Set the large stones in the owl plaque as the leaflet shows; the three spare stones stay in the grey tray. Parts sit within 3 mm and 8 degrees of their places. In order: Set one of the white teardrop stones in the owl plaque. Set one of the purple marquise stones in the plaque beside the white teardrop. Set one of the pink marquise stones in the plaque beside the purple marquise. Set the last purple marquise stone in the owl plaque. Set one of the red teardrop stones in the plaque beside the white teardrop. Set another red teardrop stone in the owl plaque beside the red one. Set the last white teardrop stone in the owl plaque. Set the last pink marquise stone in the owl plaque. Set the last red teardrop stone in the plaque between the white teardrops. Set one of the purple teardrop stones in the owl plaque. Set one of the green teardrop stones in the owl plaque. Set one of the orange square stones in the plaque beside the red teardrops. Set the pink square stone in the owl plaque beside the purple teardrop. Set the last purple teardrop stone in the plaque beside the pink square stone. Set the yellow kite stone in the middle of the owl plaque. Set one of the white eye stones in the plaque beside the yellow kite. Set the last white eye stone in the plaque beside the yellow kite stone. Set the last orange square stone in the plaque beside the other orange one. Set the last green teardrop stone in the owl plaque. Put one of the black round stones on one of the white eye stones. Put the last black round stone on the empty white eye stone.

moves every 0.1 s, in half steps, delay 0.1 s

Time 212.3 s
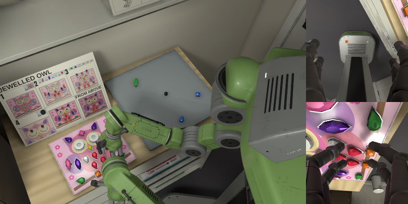C556 R471788377481597487556500417041t518471647i518528647m482528646r482472647e557746369 L483769324500600500511500599126t518574647i518426647m482426647r482574647e542724278

R581500598505576488500
R584502600505576488500
R586504601502574487500
R588502600500574487500
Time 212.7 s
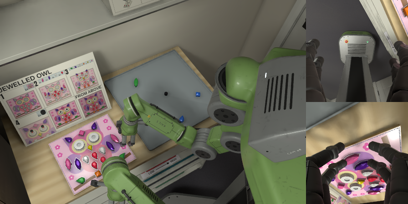C556 R488788398485599499504500400041t518471647i518528647m482528646r482472647e565746367 L483769324500600500511500599126t518574647i518426647m482426647r482574647e542724278

R591502597500572487500
R596502593498570488500
R606502576496568489500
R614502550496568489500
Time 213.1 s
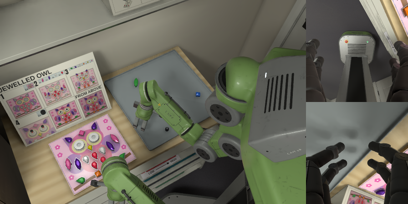C556 R507789418492600502455499411041t518471647i518528647m482528646r482472647e567746365 L483769324500600500511500599126t518574647i518426647m482426647r482574647e542724278

R606504511497562490500
R580506469498552492500
R550510451498538494500
R527516458496524495500
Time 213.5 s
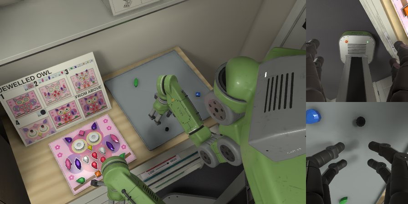C556 R527790418498600501423500437041t518471647i518528647m482528646r482472647e573745356 L483769324500600500511500599126t518574647i518426647m482426647r482574647e542724278

R513516475497514497500
R505512490
hold
hold
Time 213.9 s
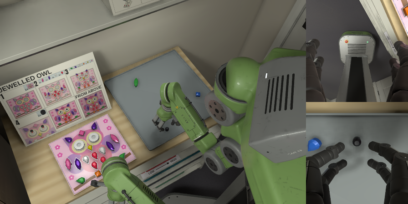C556 R529793414500600500417500444041t518471647i518528647m482528646r482472647e575746354 L483769324500600500511500599126t518574647i518426647m482426647r482574647e542724278

hold
hold
hold
hold
R499500498
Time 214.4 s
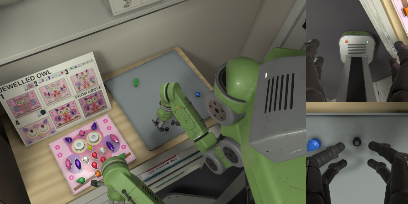C556 R529793414500600500417500444041t518471647i518528647m482528646r482472647e575746354 L483769324500600500511500599126t518574647i518426647m482426647r482574647e542724278

hold
hold
hold
R504500499500498500500t500506500i500494500m500495500r500505500
R504504499500496500500
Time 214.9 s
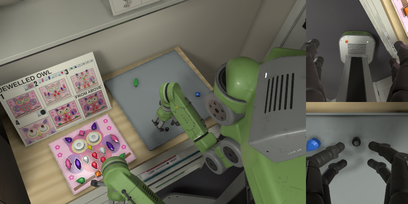C556 R529793414500600500418500443039t518472647i518527647m482528646r482472647e575746354 L483769324500600500511500599126t518574647i518426647m482426647r482574647e542724278

R501512497t500506500r500505500
R501520497t500501500i500499500m500499500r500501500
R502520499t500504499i500495499m500496499r500505499
R502516499t500502500i500498500m500498500r500502500
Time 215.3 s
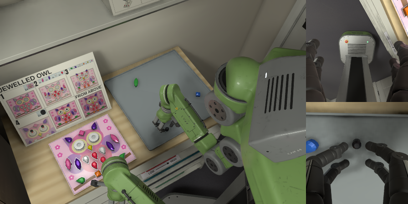C556 R529796414500600500418500442029t518478647i518522647m482523646r482477646e575746354 L483769324500600500511500599126t518574647i518426647m482426647r482574647e542724278

Rt500503499i500496499m500497499r500503499
Rt500503499i500496499m500497499r500503499
Rt500499500i500501500m500499500r500500501
Rm500500501r500499501
Rt500501501i500499501m500500501r500500501
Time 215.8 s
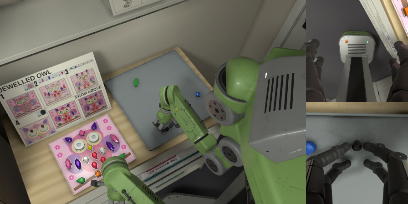C556 R529797414500600500418500442024t518480646i518520646m482520646r482479647e575747353 L483769324500600500511500599126t518574647i518426647m482426647r482574647e542724278

Rt500504500i500496500m500497501r500505500
Rm500496500
Rt500505500i500495500m500496500r500505500
Rt500504500i500495500m500495500r500505500
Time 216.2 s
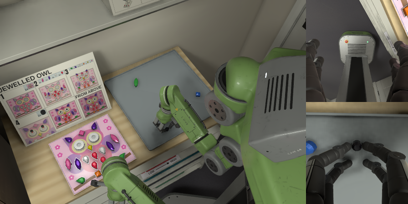C556 R529797414500600500418500442016t518484646i518516646m482517646r482484647e575747353 L483769324500600500511500599126t518574647i518426647m482426647r482574647e542724278

Rt500504500m500495500
Rt500502499i500497499m500498499r500503499
Rt500502499i500496498m500498499r500503499
R502498499
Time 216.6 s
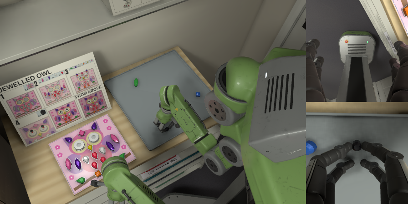C556 R529797414500600500418500442014t518485647i518515647m482513646r482488646e575747353 L483769324500600500511500599126t518574647i518426647m482426647r482574647e542724278

R502488499t500504499i500494498m500498499r500503499
R500474500i500495499
R494466508501498502500
R485466517500496500500
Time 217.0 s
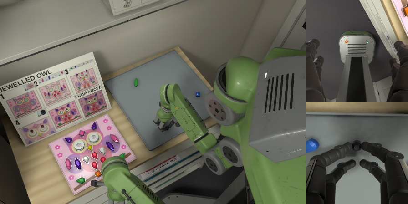C556 R528793414500600500419500442014t518485647i518515647m482512645r482490645e574746354 L483769324500600500511500599126t518574647i518426647m482426647r482574647e542724278

R462470527500492500500
R436478530500488500500
R408486520500484500500
R385494502500482500500
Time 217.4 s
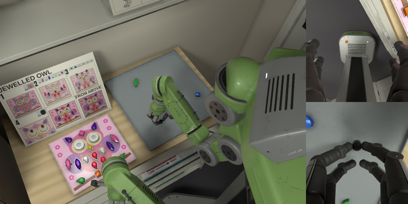C556 R516788420500600500424500435014t518485647i518515647m482512645r482490645e566746365 L483769324500600500511500599126t518574647i518426647m482426647r482574647e542724278

R376498484500480500500
R376498472501480502500
R378496465501480502500
R379496461499480503500
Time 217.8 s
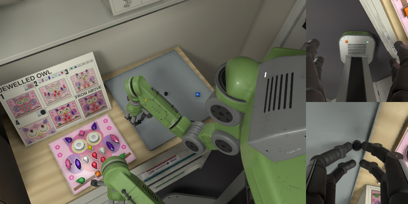C556 R489788415501600500434501425014t518485647i518515647m482512645r482490645e552745375 L483769324500600500511500599126t518574647i518426647m482426647r482574647e542724278

R379498456499480503500
R381498454499480504500
R383498453501480504500
R387498454501480504500
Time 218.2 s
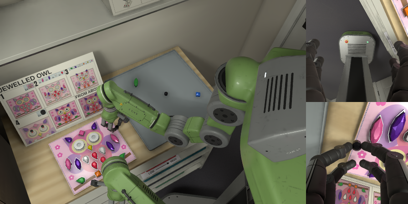C556 R464788406501600500445501416014t518485647i518515647m482512645r482490645e533741379 L483769324500600500511500599126t518574647i518426647m482426647r482574647e542724278

R401498458499482503500
R419496462499484503500
R445496473499490504500
R467498483499494504500
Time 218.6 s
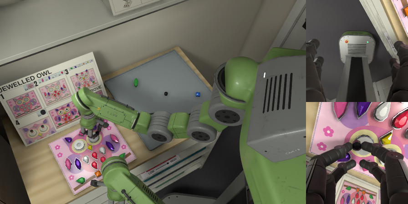C556 R446788399501600500455501411014t518485647i518515647m482512645r482490645e519736379 L483769324500600500511500599126t518574647i518426647m482426647r482574647e542724278

R487504492
R497506497
R502506499
hold
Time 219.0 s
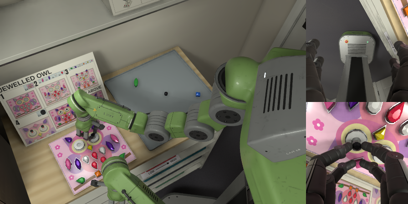C556 R444789398500600500456500410014t518485647i518515647m482512645r482490645e518735379 L483769324500600500511500599126t518574647i518426647m482426647r482574647e542724278

R502500499
R502500499
hold
hold
R504508499
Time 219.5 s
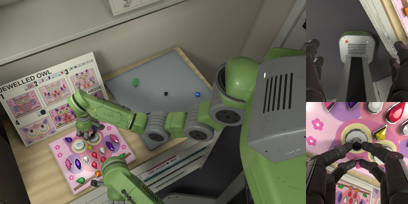C556 R444790398500600500456500410014t518485647i518515647m482512645r482490645e518735379 L483769324500600500511500599126t518574647i518426647m482426647r482574647e542724278

R504516501502498499500
R503518501
R500512500
hold
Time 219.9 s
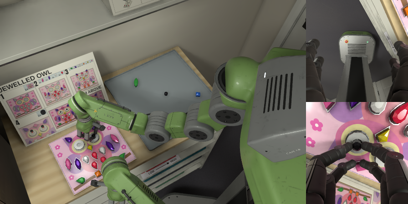C556 R444793398500600500457501410014t518485647i518515647m482512645r482490645e518736379 L483769324500600500511500599126t518574647i518426647m482426647r482574647e542724278

hold
hold
Rt500502499i500497499
Rt500499500i500499500
Ri500501500m500501500r500499500
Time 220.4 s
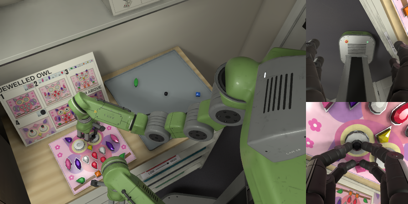C556 R444793398500600501457501410014t518485647i518515647m482512645r482490645e518736379 L483769324500600500511500599126t518574647i518426647m482426647r482574647e542724278

Rt500498500i500502500m500502500r500498500
Rt500498500i500503500m500503500r500497500
Rt500497500i500504500m500504500r500496500
Rt500496500i500506500m500506501r500492501
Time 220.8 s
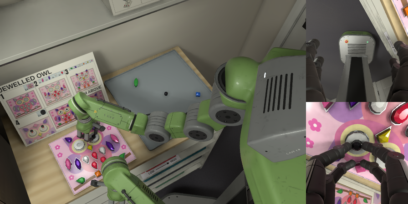C556 R444793398500600501457501410018t518482647i518517647m482514645r482488645e518736379 L483769324500600500511500599126t518574647i518426647m482426647r482574647e542724278

Ri500506500r500492501
Rm500504501
Rm500503501r500496501
R507492502i500499500
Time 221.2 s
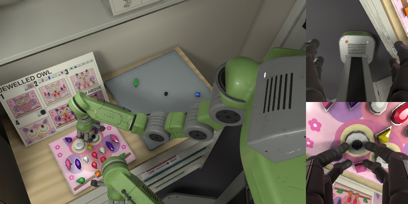C556 R444793398500600501457501410027t518479647i518522647m482519646r482481646e518736379 L483769324500600500511500599126t518574647i518426647m482426647r482574647e542724278

R518478509
R534474523500502500500
R552484538500504500500
R574494554500504500500
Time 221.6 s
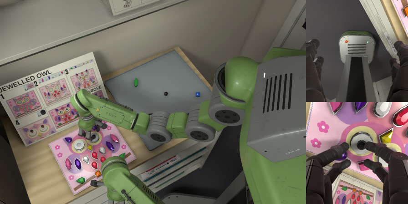C556 R448790402500600500456500410026t518479647i518521647m482520646r482479647e523738380 L483769324500600500511500599126t518574647i518426647m482426647r482574647e542724278

R590498568500504500500
R601500575499506498500
R604500578499506498500
R604500578501506497500
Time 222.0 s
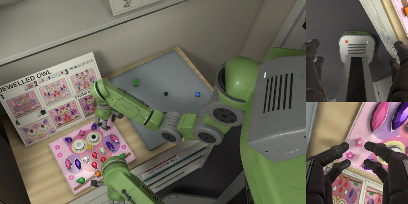C556 R467789416499600500453499412026t518479647i518521647m482520646r482479647e537742382 L483769324500600500511500599126t518574647i518426647m482426647r482574647e542724278

R604500578501506497500
R604500578501506497500
R604498578501506497500
R604498578501508497500
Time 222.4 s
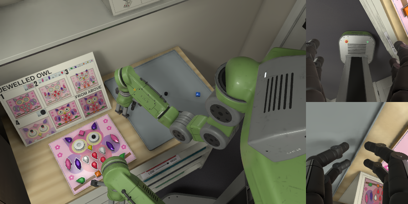C556 R489789433499600500449500414026t518479647i518521647m482520646r482479647e547744384 L483769324500600500511500599126t518574647i518426647m482426647r482574647e542724278

R605498580502508499500
R605498580502506499500
R604500578501506497500
R596502573501506497500
